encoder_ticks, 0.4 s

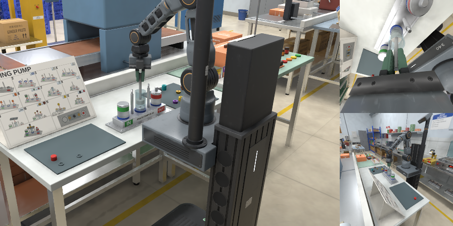R joints -2 1 131 0 48 48, 378 12 195, 0 0 -100, -73 -69 0, 11. Torso joints 510. Base. Camera -704 1056 730, 59 -69 -43, -75 -66 4
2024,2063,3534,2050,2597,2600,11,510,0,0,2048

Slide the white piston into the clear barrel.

2026,2089,3548,2051,2556,2597,7,510,0,0,2048
